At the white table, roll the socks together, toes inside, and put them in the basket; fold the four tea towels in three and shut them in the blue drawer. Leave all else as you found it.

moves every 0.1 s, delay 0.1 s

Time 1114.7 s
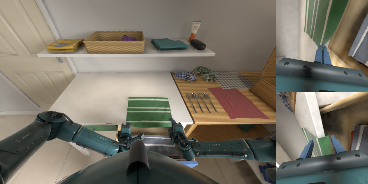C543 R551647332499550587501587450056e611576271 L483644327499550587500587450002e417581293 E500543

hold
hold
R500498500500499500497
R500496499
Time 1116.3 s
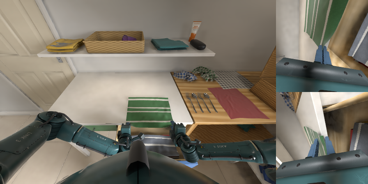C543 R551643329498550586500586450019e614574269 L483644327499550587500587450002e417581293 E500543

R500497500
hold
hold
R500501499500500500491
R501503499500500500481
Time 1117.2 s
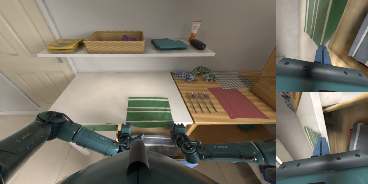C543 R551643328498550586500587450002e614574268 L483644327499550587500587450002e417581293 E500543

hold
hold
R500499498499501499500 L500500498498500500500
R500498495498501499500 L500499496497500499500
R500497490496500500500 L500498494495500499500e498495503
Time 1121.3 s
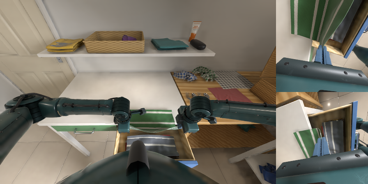C543 R552621313500599516501516401002e620551274 L483623314501599517502517401002e408564298 E500543

R500493520495500500500 L500493517495500500500
R500493520495500500500 L500494517494500500500e504491505
R500497520494500500500 L500498518494500500500
R500503520494500500500 L500502519494500500500
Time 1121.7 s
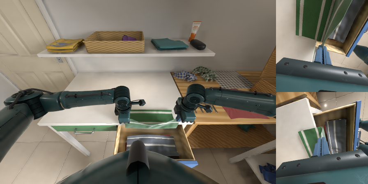C543 R552618322500600509501509400002e617550279 L483621321500600509502509400002e409562299 E500543

R500506521494500500500 L500504519494500500500
R500506520494500500500 L500505518494500500500
R500506520494501500500 L499505518494500499500
R500507520494501500500 L500505518494500499500
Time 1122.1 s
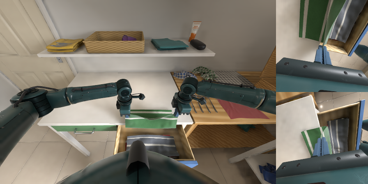C543 R552620330500600500501500400002e612551285 L483623329500600500501500400002e412561301 E500543

R500507520493500500500 L500505519494500500500
R500507520493500499500e482501516 L500506518494500500500
R500509519494500499500e482501515 L499508517494500500500
R500512517495500500500 L499510516494500500500
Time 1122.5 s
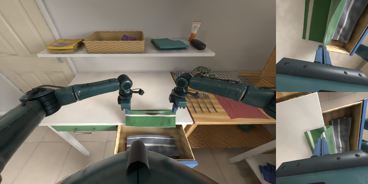C543 R552623339500599490501490401002e604552291 L483625336501600491501491400002e417561303 E500543

R500515515495500500500 L500512514495500500500
R501516514495500500500 L500514514495500500500
R500516514495500500500 L500515513495500500500
R500516514495500500500 L500514513495500500500
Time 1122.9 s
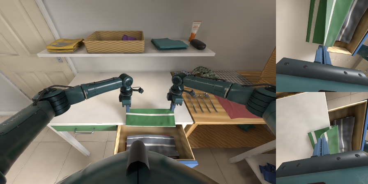C543 R552629345500598482501482402002e597555297 L483630343501598483501483402002e424563304 E500543

R500515514495500500500 L500513513495500500500
R500514513496500499500 L500512513496500500500
R500511509497500499500 L500509510497500500500
R500506506498500500500 L500506506498500500500
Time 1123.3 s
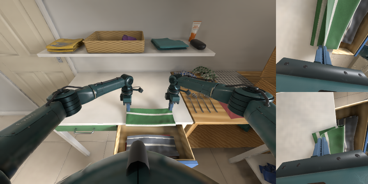C543 R551635351501597475501475403002e587559301 L483636348501597476501476403002e434565305 E500543

R500502503
hold
hold
hold
hold
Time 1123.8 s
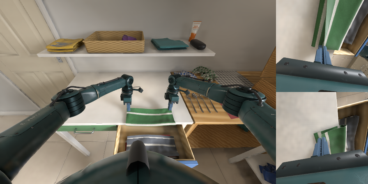C543 R552636352500597474501474403002e583560302 L483637349501597475501475403002e437565305 E500543

R501502500 L500502501
R501504501 L500504501
R500505501 L500505501
R499504501 L501505501
R500503501
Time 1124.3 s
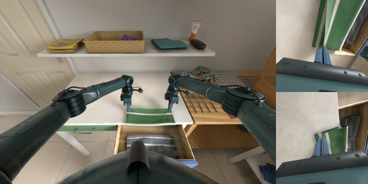C543 R552638352500597474501474403002e583561302 L483638349501597475501475403002e438566305 E500543

L500501500
R500500500
hold
L500500500499501500500
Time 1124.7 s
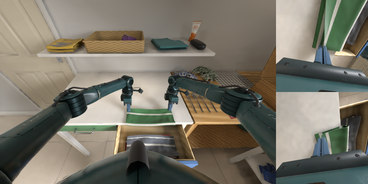C543 R552638352500597474501474403002e582561302 L483639349501597475501475403002e439566305 E500543

hold
R500500500500500500510 L500499500500500500510
R500499501500499500506 L500499502500499500506
R500499502500499500506 L500499503500500500506
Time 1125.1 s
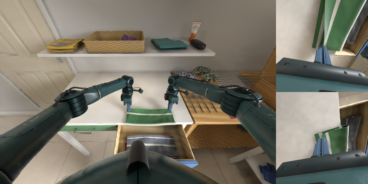C543 R552638352500597474501474403005e582561302 L483639349500597474501474403004e439566305 E500543

R500499503 L501499503
R499499503500500500507 L500499503500500500507
R499498503 L500498503
L500498503
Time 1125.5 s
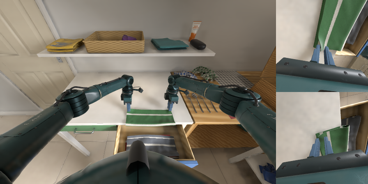C543 R552638353500597474502474403016e581561303 L483639350500597474501474403016e441566305 E500543

R500499501
hold
hold
hold
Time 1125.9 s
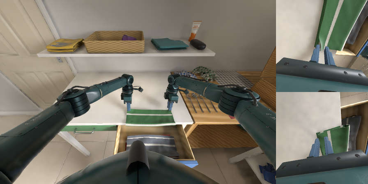C543 R551637354501597474502474403016e580561303 L483638351501597474501474403016e442565305 E500543

R500498501502500500500 L500498502502500501500
R500495503504500500500 L501496503504500501500
R501491505508501500500 L503491505509500501500
R501488505512501500500 L504488505512500500500e476492501
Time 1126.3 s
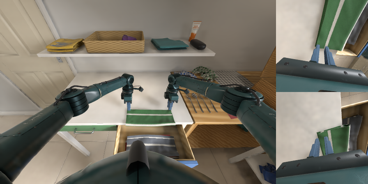C543 R551636355501598478502478402016e582560302 L483637352500598478501478402016e440565306 E500543

R501487501515500500500 L502486501515500500500
R500487495516500500503 L500487495515500500503
R500488492516500500500e532487484 L500488493515500500500
R500488491516500500504 L500489492516500500505
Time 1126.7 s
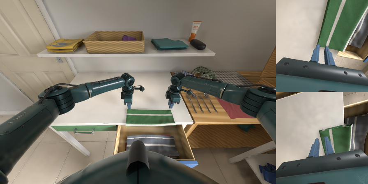C543 R552631354501600500501500400019e594556298 L484631352499600499501499400019e428562305 E500543

R500490489515500500500 L500491490516501500500
R500493486515500501503 L500493488515501500504
R500497483515499501500 L500497484515500501500
R500501480515499500504 L501501481515500501504
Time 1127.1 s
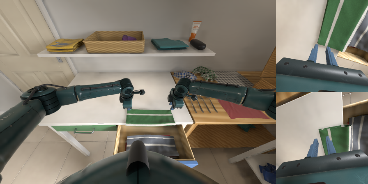C543 R552627349500597523501523403025e605552290 L484628348499597523500523403025e418561303 E500543

R500503479516500500500 L501503480515500500500
R500503478516500500504 L500503480516500500504
R500502479516500500500 L500502480516500500500e493505495
R500502479516500500504 L500503480516500501504
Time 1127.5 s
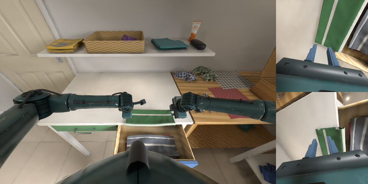C543 R552628340500590544501544410033e613554282 L484628339499590544501544410033e412563301 E500543

R500502479516500500500 L500503480516500501500
R500502479515500500504 L500503479515500500503
R501503479515500500500 L500503480515501500500
R500504480515499500504 L500504481515500501505
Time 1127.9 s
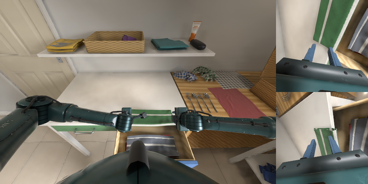C543 R552629331500578563501563422041e618559274 L484629330499577563501563423040e411567298 E500543

R500509481514499500500 L501509481513500501500
R500514481512500500505 L501514482512500500504
R500516482511500500500 L499517482511500500500
R500516482511500500504 L499517482510500500504
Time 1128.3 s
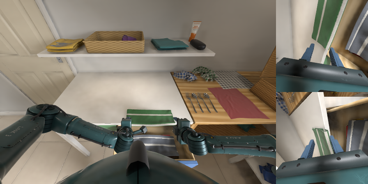C543 R552633323499564577501577436050e619565267 L484634322499564577500577436049e414575296 E500543

R500516482510500500500e495516494 L500516482510500500500
R500514483509500500500 L500515484509500500500
R500510488507500500500 L500511488507500500500e510511496
R500507492505500500500 L500507492505500500500e507507498
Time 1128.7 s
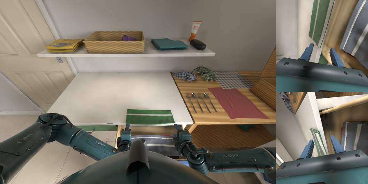C543 R552639316499553585500585447054e618572264 L484640315499553585501585447053e417583292 E500543

R500503497
R500501499
L500500500
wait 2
R500501502 L500501502
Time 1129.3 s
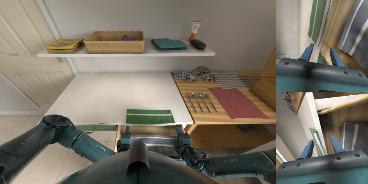C543 R552640314499550586500586450054e617574263 L484641314499550587501587450053e419585291 E500543

R500501505 L500501505
R500502509 L500502509
R500503512 L500503512
R500505514500499499500 L500505514
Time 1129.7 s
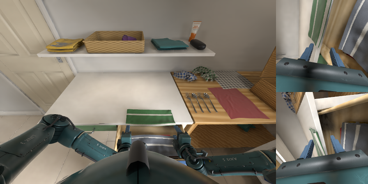C543 R552641316499550586500586450054e617574264 L484642316499550586501586450053e419584291 E500543

R499505515 L501505514
R500504515 L500504515
R500502515 L500503515
R500502515 L500502515
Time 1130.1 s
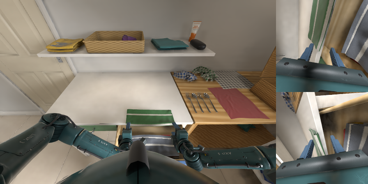C543 R552643322499550586502586450054e615575266 L485644322499550587500587450053e419583292 E500543

R500503515500500500497 L500502514500500500497
R500505511e496500507 L500505511
R500508507 L500507506
R500508503 L500507502e504500501
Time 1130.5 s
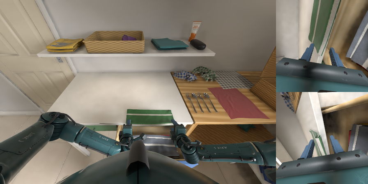C543 R552644328499550587502587450051e614575268 L484645327499550587500587450050e419582293 E500543

R500506501 L500505500
L500503500
hold
hold
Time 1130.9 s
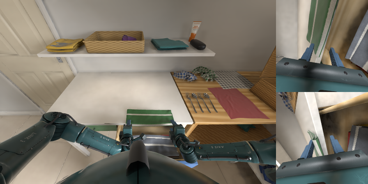C543 R552647329499550586501586450051e613576269 L484647328499550587500587450050e420583293 E500543

hold
R500501500
R500502500500500501500 L500502500
R500504499 L500503500
R501504499 L500504500
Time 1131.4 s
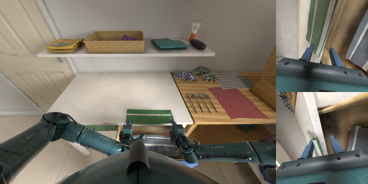C543 R552647329499550586501586450051e613576269 L484648328499550586500586450050e420583293 E500543

R500503500
hold
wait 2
R500500500500501500500 L500501499
R500501499 L500503499
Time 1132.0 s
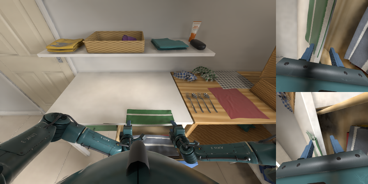C543 R552648329499550586501586450051e612576269 L484649328499550586500586450050e420583292 E500543

L500503499501500500500
R500501498 L501501498
R500501498 L500501497
R500500497 L500501497
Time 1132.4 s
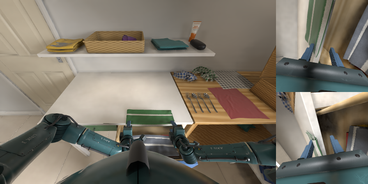C543 R552649329499550587500587450051e612577269 L485649327499549587500587451050e421584292 E500543

R500500497 L500501497
R500500497 L500500497
R500500497 L500500497
R500500497 L500501497
